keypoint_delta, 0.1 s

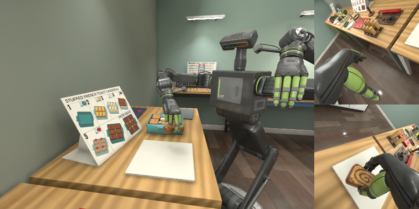R 81 287 748, -1 100 0, 28 0 -96, 44, tips 15 17 125, 23 76 126, 6 77 126, -10 41 64, -21 40 58. L 391 107 523, -1 100 0, 57 1 82, 96, tips 15 12 123, 21 -106 124, 4 -106 125, -13 -107 122, -28 -104 102. Base. Camera 1247, 0 23 97, 100 0 0

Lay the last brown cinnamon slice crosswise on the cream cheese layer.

R495494563488501490516501512t500502500i500499500m500498500r500500500l500500500 L501500499499501501499501500 B500500500
